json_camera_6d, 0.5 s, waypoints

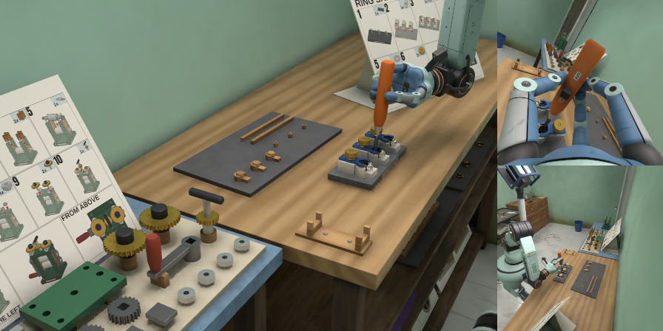R 255 -147 1187, -78 19 -59, -61 -39 68, 12, tips 0 -31 146, 5 3 143, -4 3 145. Base. Camera 584, -2 -89 -46
{"arm": {"position": [0.255, -0.147, 1.187], "rotation": [0.105, -0.899, -0.425, -0.613, -0.395, 0.684], "gripper": 0.012, "thumb": [0.000, -0.031, 0.146], "index": [0.005, 0.003, 0.143], "middle": [-0.004, 0.003, 0.145]}, "base": [0.000, 0.000, 0.000]}

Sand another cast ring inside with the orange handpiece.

{"arm": {"position": [0.255, -0.147, 1.187], "rotation": [0.104, -0.905, -0.412, -0.614, -0.385, 0.689], "gripper": 0.026, "thumb": [0.000, 0.002, 0.129], "index": [-0.025, -0.015, 0.113], "middle": [0.029, -0.016, 0.110]}, "base": [0.000, 0.000, 0.000]}
